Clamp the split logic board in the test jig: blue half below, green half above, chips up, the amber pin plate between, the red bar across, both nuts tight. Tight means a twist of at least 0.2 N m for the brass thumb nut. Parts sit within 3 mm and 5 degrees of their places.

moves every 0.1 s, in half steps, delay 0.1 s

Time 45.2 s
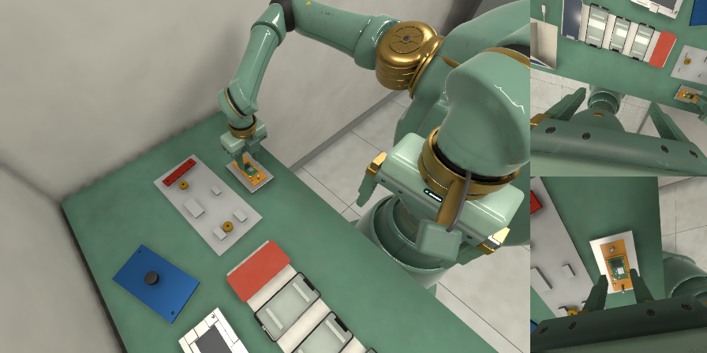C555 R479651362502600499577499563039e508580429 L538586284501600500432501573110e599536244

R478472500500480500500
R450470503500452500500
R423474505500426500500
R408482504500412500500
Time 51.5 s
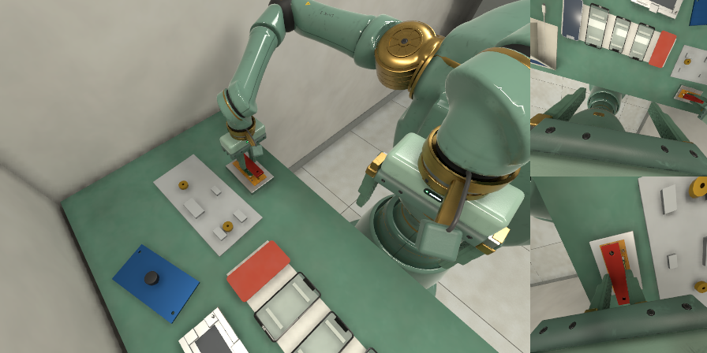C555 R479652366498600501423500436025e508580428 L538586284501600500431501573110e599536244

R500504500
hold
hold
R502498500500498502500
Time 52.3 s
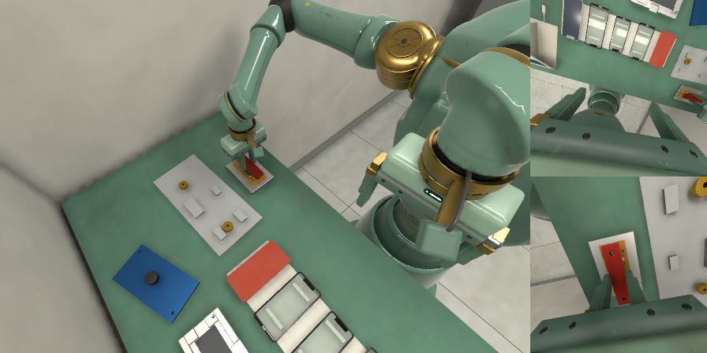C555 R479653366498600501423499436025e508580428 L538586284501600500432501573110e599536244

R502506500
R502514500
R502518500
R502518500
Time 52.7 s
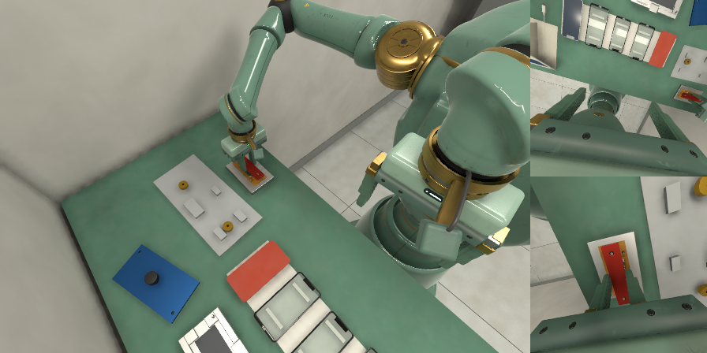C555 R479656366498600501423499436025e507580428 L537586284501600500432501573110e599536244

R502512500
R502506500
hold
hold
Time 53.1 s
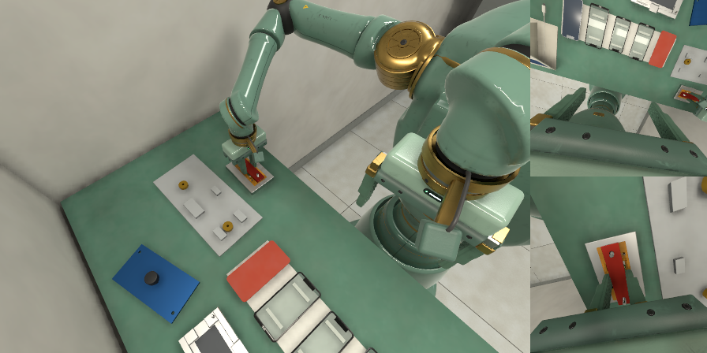C555 R479658366498600501423499436025e507581427 L537586284501600500432501573110e599536244

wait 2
R502498500500500500514
R502498500500500500510
hold
R500500500
R500498500
R500484500
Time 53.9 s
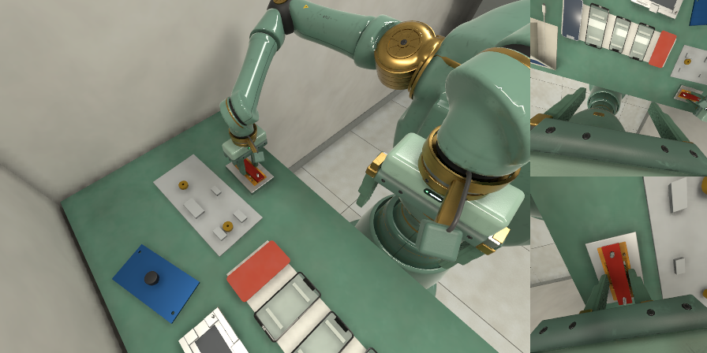C555 R479658366498600501423499436035e507581427 L538586284501600500431501573110e599536244

R500470500
R500466500
R500470500
R500482500
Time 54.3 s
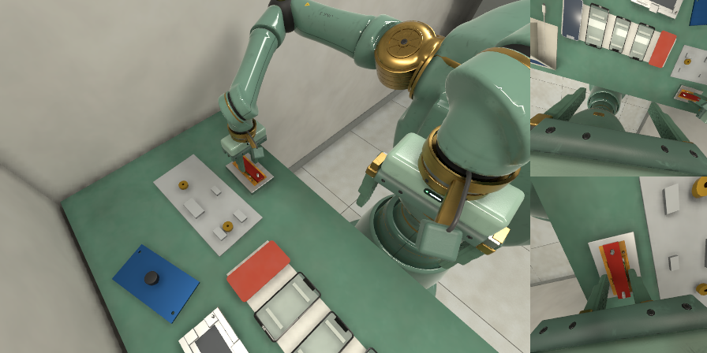C555 R479652366498600501423499436035e508579428 L538586284501600500432501573110e599536244

hold
R500498500
hold
R500496498500498500504
R500486494500492500500
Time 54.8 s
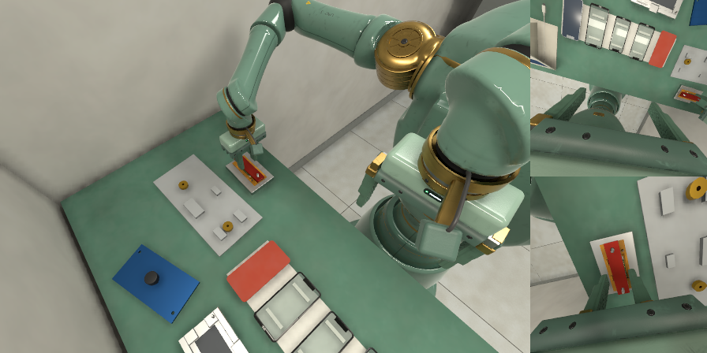C555 R479650366498600501424499436035e508579428 L538586284501600500432501573110e599536244

R497474484500482500500
R491468459500458500500
R484472437500434500504
R477482422500416500504e452530437
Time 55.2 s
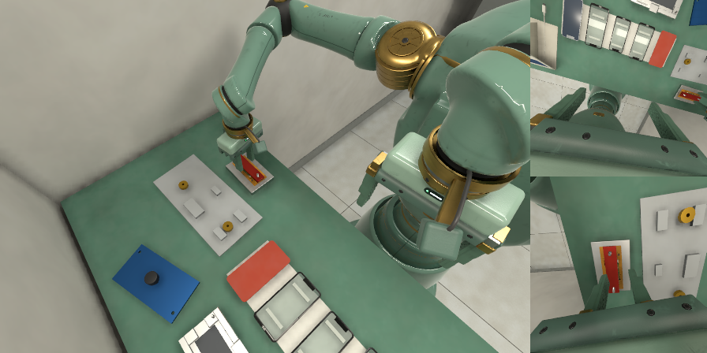C555 R476645358498600500446499416038e503583423 L538586284501600500431501573110e599536244

R476490416500410500500
R476494414500408500497
R478500416500408500500
R476506416498408502500
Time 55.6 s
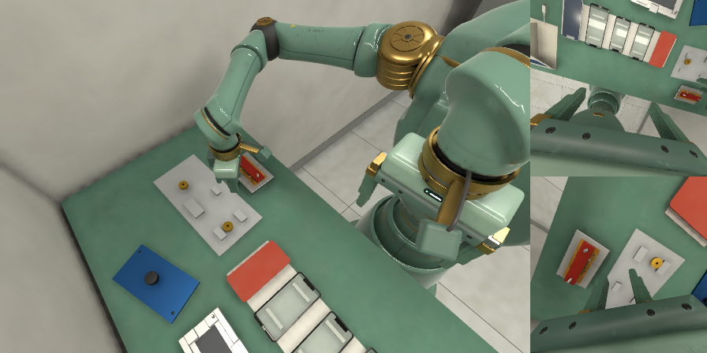C555 R470643339499600500512500401036e493589406 L538586284501600499432501573110e599536244

R478514416498410502500
R481528429500422502500
R486538443500438502500
R492540467498464502500
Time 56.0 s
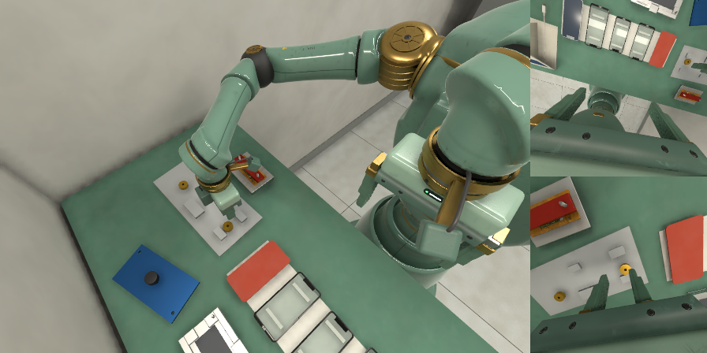C555 R465649323500600499565500424036e489597391 L537586284501600500432501573110e599536244

R497534490
R500520502
R502508502500500500500
hold
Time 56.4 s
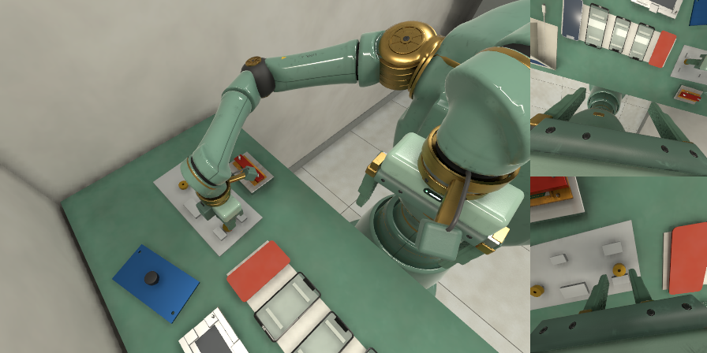C555 R464653321499600498569499428036e490599389 L538586284501600500432501573110e599536244

hold
R502516498
R502534496
R502538496
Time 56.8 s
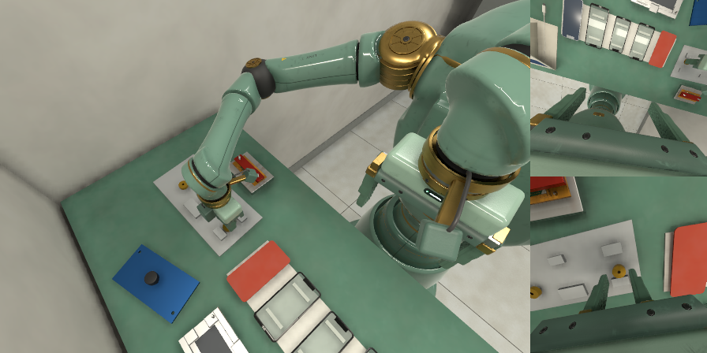C555 R464657321499600498569499428036e490601388 L538586284501600500431501573110e599536244

R500532500
R500518500
R502506500
hold
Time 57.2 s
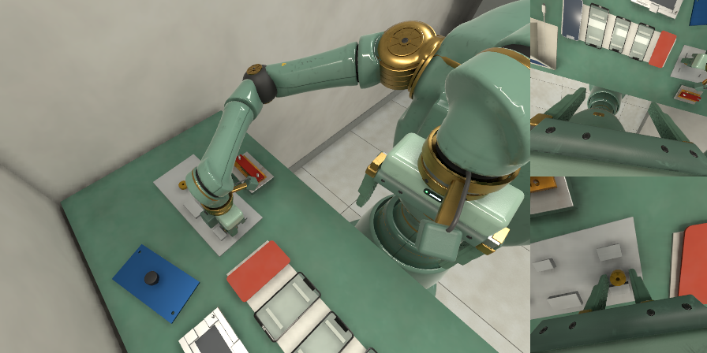C555 R464662320499600498569499428036e491603388 L538586284501600500432501573110e599536244

hold
R500498500500500500481
hold
hold
hold
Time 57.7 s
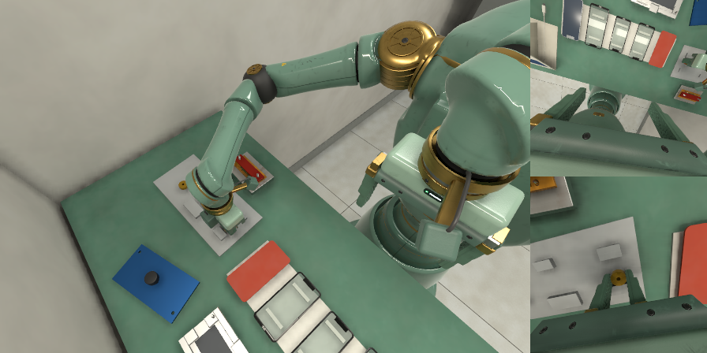C555 R464662320499600498569499428025e491603388 L537586284501600500431501573110e599536244

hold
R502486502
R502472502500500500490
R500466500
R500468500
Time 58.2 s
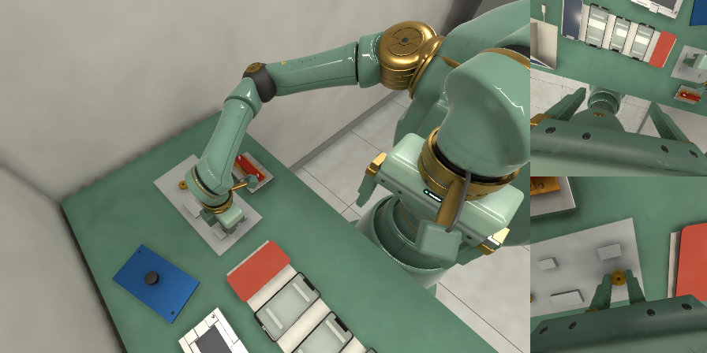C555 R464658321499600498569499428025e490601388 L537586284501600500432501573110e599536244

R500480500
hold
hold
R502498500
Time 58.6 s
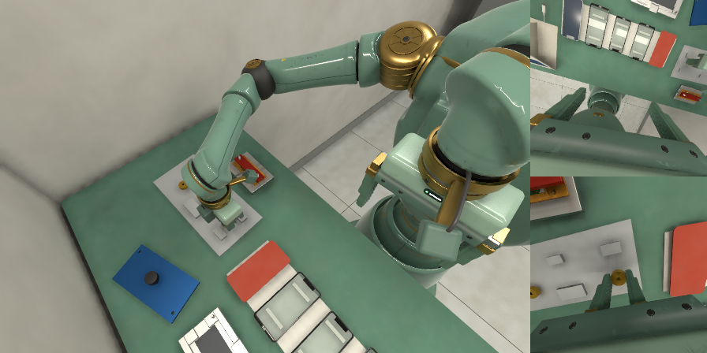C555 R464655320499600498569499428025e490600388 L538586284501600500432501573110e599536244

hold
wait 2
R502484504
R501468512500498500500
R503454538500492500500
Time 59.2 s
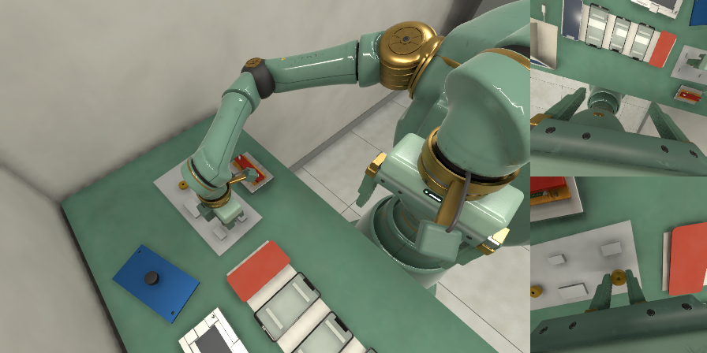C555 R464652322499600498570499428025e490599390 L537586284501600500432501573110e599536244

R507450569500484500500
R511460597500478500500
R512476611500474498500
R514490619500474498500
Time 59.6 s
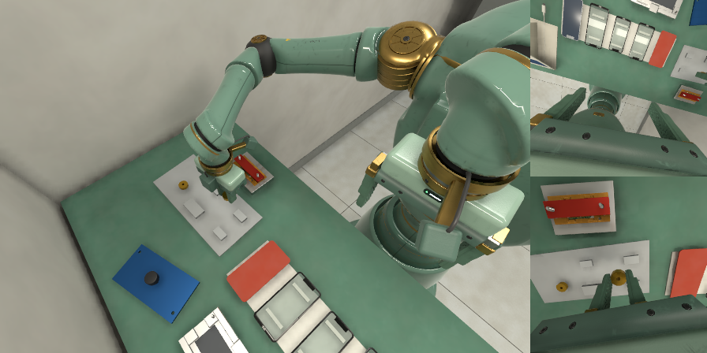C555 R466644340499600498580499439025e494591408 L538586284501600500432501573110e599536244

R514498617500474498500
R512504611500474500500
R511508599502476500500
R509514579502482500500
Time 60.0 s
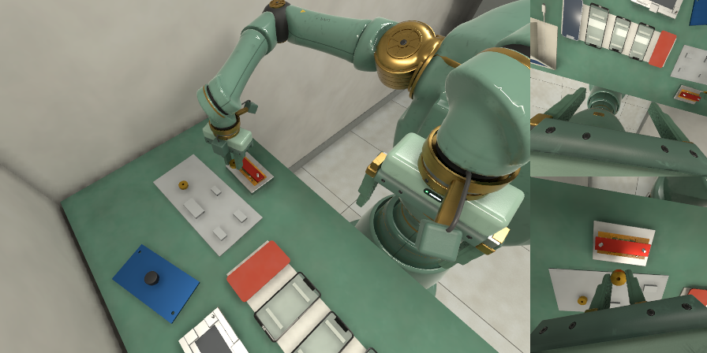C555 R469645363499600498589500455025e506580426 L538586284501600500431501573110e599536244

R506518559500488498500
R503522538500492498500
R502524524
R501516510500498502500
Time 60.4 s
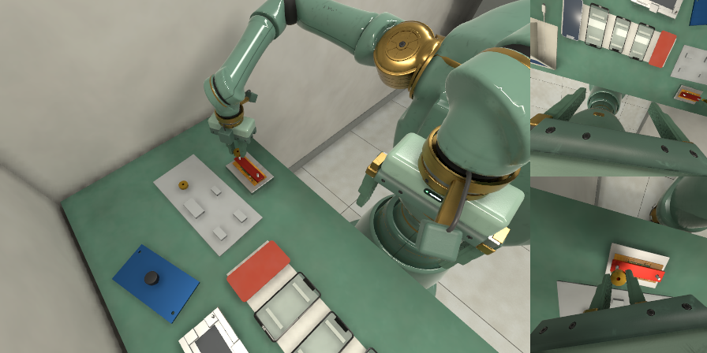C555 R470650372501600498592499461025e510576431 L538586284501600500431501573110e599536244

hold
R500498500
hold
hold
hold
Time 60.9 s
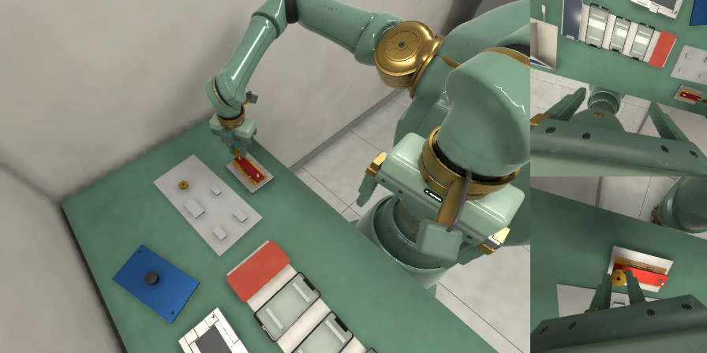C555 R470650372500600498592499462025e510576431 L538586284501600500432501573110e599536244

hold
hold
R500500498
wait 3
R504500502
R506504502
